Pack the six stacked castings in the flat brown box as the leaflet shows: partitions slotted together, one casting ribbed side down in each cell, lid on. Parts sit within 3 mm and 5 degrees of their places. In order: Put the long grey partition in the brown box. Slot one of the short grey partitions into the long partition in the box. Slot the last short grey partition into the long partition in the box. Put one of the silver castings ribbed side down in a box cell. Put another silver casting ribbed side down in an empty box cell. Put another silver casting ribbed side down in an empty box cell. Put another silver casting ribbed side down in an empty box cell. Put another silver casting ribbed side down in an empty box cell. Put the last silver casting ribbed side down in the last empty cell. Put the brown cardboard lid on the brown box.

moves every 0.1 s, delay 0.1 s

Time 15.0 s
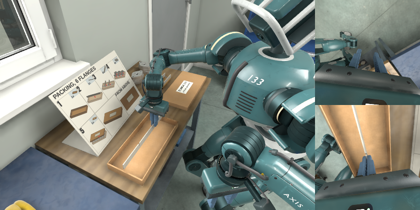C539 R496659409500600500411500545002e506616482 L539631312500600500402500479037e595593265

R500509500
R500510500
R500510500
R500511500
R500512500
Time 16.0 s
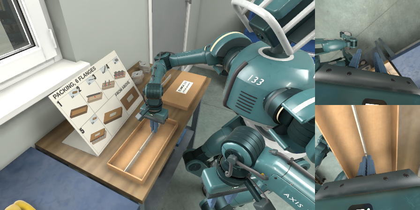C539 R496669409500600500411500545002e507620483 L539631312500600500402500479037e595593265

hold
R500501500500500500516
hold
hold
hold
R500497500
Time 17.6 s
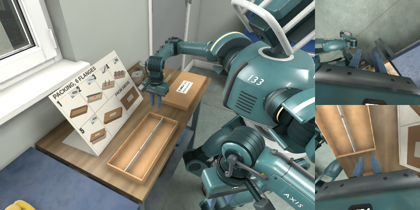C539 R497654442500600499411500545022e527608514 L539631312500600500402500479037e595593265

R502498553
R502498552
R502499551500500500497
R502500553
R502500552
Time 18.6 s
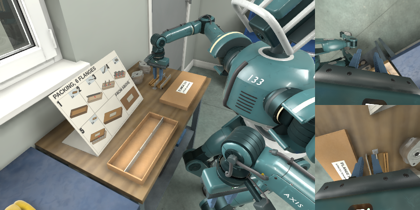C539 R500654500500600499411501545024e569587532 L539631312500600500402500479037e595593265

R501512533
R501518514
R500514504
hold
hold
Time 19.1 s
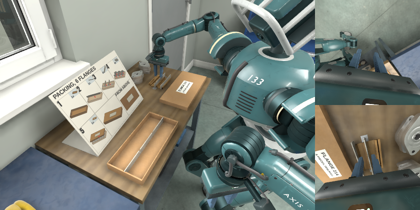C539 R501660512500600500411501545024e571586531 L539631312500600500402500479037e595593265

hold
hold
R500509502
R501518503
R501519502
R500516500
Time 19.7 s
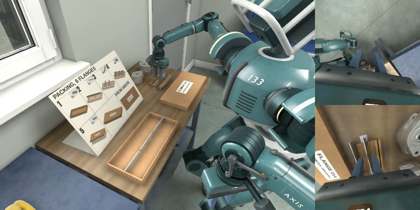C539 R501665513501600500411501545024e570586531 L539631312500600500402500479037e595593265

R500510500
hold
hold
R500499500500500500476
hold
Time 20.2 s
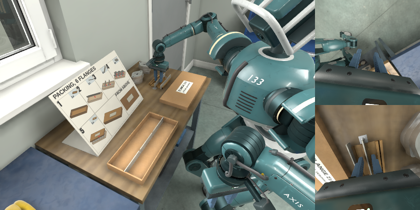C539 R501668513501600500411501545023e569587531 L539631312500600500402500479037e595593265

hold
hold
hold
hold
R500499500
R500494500
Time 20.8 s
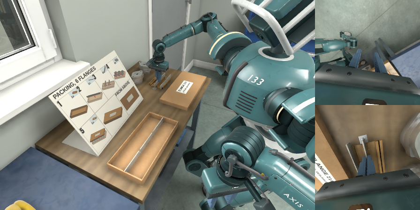C539 R501668513501600500411501545002e569587531 L539631312500600500402500479037e595593265

R500488500
R500483500
R501481500
R500482500
R500485500
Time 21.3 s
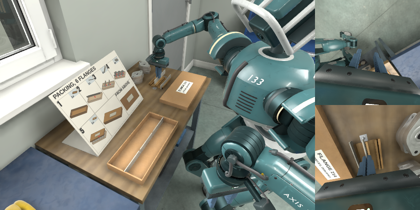C539 R501660513500600500411500545002e572585531 L539631312500600500402500479037e595593265

R500492500
hold
R500500500
hold
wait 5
R498499487500505500500
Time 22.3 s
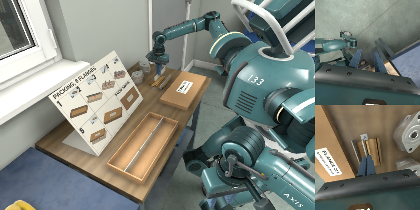C539 R501657513501600500411501545002e572585531 L539631312500600500402500479037e595593265

R496498472500510500500
R494497460500513500500
R492496453500516500500
R491497450500517500500
R491497450500517500500
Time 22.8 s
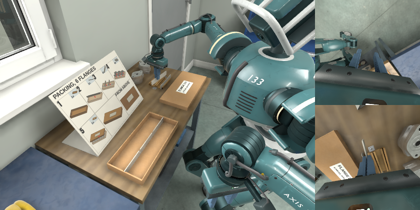C539 R498655494500600500423500564002e561591531 L539631312500600500402500479037e595593265

R492497450499517500500
R492497450499517500500
R492498450500517499500e458521483
R491498449500518499500e456519478
R491498450500518500500e458516475
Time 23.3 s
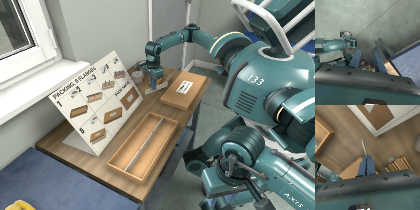C539 R493654466500600500448500586002e538603522 L539631312500600500402500479037e595593265

R491499451500517500500
R491499450499517500500
R491499449499518500500
R492499450500517500500
R492499449500517500500
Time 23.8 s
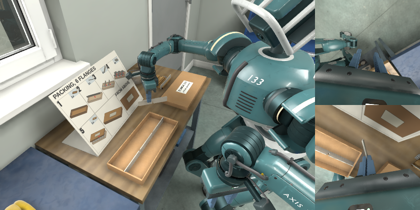C539 R488653438500600500480500598002e517611503 L539631312500600500402500479037e594593265

R491500449500518500500
R491500450499518500500
R491500451499517500500e479501455
R492500450500517500500
R491500449500517500500
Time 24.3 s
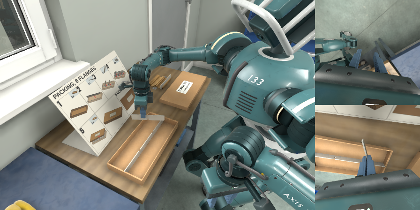C539 R483653410501600500513500599002e503613477 L539631312500600500402500479037e594593265

R491501450499517501500
R491502450499517501500
R492504454500516500500
R495511470500510500500
R497518487499504501500
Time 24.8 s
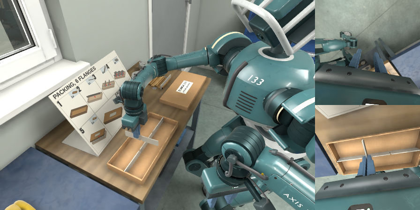C539 R478654383501600501543499590002e500614453 L539631312500600500402500479037e594593265

R499514497
hold
R500500501500500500500
hold
hold
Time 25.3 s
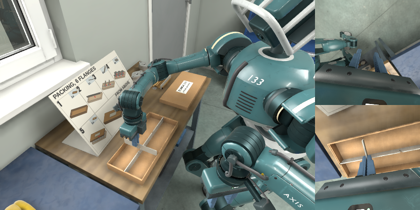C539 R478659382500600500545500590002e500616453 L539631312500600500402500479037e595593265

R500500500
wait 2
R499504501
R498509502500501500500
R498511501
R499510500
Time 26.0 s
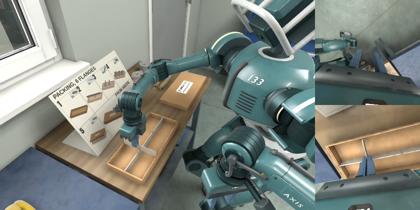C539 R477662382500600500545500589002e501617453 L539631312500600500402500479037e595593265

R500510500
R501512500
R500514500
R500513500e500501500
R500507500
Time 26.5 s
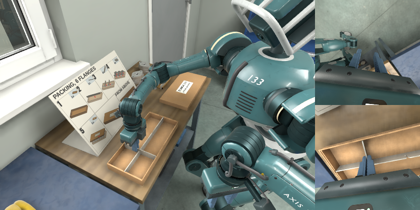C539 R477668382500600500545500589002e501619453 L539631312500600500402500479037e595593265

hold
R500504500
hold
R500504500500500500516
hold
hold
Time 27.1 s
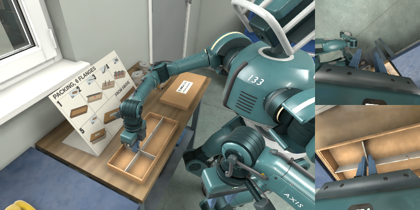C539 R477669382500600500545500589016e501619454 L539632312500600500402500479037e595593265

hold
R500497500
R500485501
R501472504500499500500
R504469517500493500500
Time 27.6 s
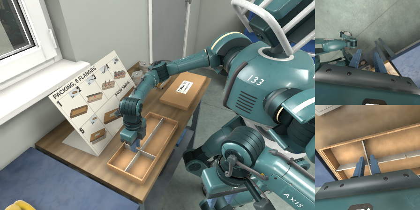C539 R477663383500600500545500589018e501617454 L539631312500600500402500479037e595593265

R508475534500488500505
R511485545500484500500
R513493550500482500500
R513497552500481499500
R514498553501481499500
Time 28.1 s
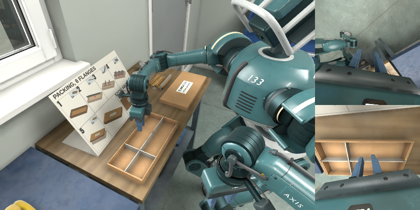C539 R483655407500600499516501599023e504615478 L539631312500600500402500479037e595593265

R514498552501481500500
R514498552500481500500e523489549
R513498552500481500504e527488547
R513498552501481500500
R513500552501482499497
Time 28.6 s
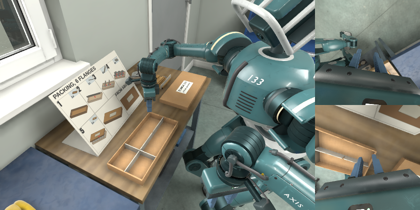C539 R491654436499600500480500598027e518610505 L539631312500600500402500479037e595593265

R513500552500482499500
R513499551500482500500
R513499551501481500500
R513500552501481500500
R513501552500482500500
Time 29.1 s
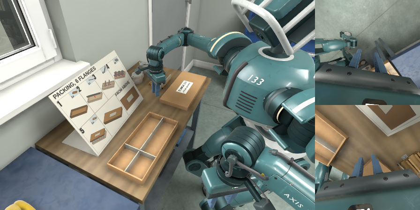C539 R499653464500600500447500585024e543600525 L539631312500600500402500479037e595593265

R513500551500482500500
R513500551501481500500
R513501551501481500500
R512502552500481500500e542481504
R512502551500481500500
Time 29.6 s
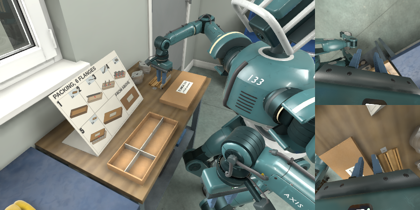C539 R507654496500600500419500558024e570587532 L539631312500600500402500479037e595593265

R512503548500483500500
R508512532501488500500
R504519515501494500500
R501514505
hold
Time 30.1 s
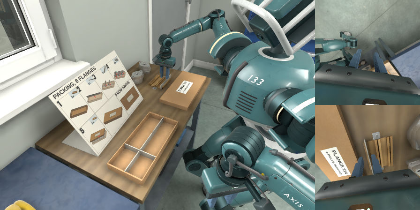C539 R510660508500600500411500545024e578583531 L539631312500600500402500479037e595593265

hold
hold
hold
R499511499
R499521499
R499522500
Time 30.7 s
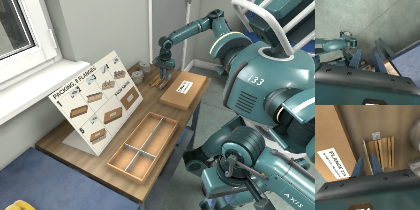C539 R510665508501600500411500546024e576583531 L539631312500600500402500479037e595593265

R500518500
R500510500
hold
hold
R500500500500500500476
hold
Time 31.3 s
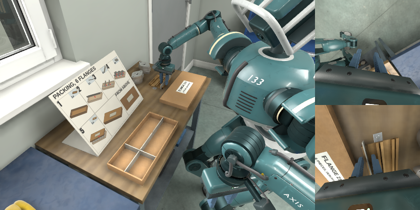C539 R510670508500600500411500545023e574584531 L539631312500600500402500479037e595593265

hold
hold
hold
hold
R500499500
R500493500
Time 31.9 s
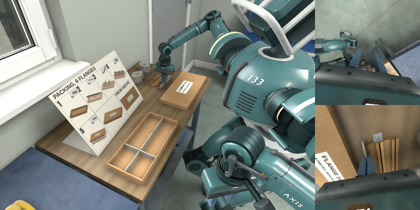C539 R510670508501600500411500545002e574584531 L539631312500600500402500479037e595593265

R500487500
R500483500
R500481500
R500482500
R500485500
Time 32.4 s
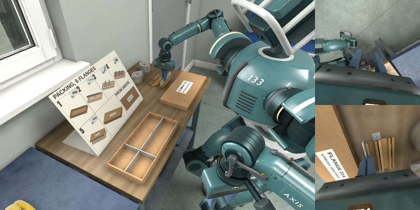C539 R510661508500600500411500546002e577582531 L539631312500600500402500479037e595593265

R500491500
hold
hold
hold
R498498488500505500500
R495495476500511500500
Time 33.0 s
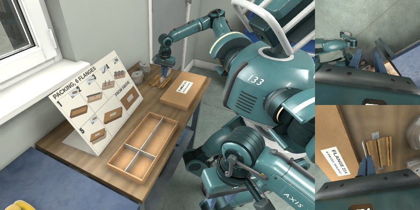C539 R510658507500600500412500547002e577582531 L539631312500600500402500479037e595593265

R493494466500514500500
R493494460499517500500
R492495458500519500500
R492496459500519500500
R492497458499519500500
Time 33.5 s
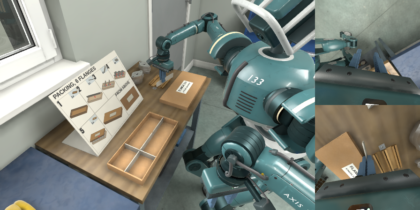C539 R505655487500600501430500571002e563590531 L539631312500600500402500479037e595593265

R491497458499519500500
R492498459500519499500
R492498459500519499500
R491498458500519500500e460518483
R492498459500518500500
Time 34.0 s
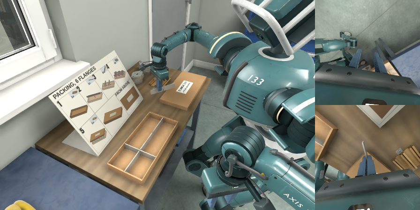C539 R500653464500600500460500592002e541601524 L539631312500600500402500479037e594593265

R492499458499518500500
R492500459499519500500
R491499459500519500500
R492499458500519500500
R492500458500519500500
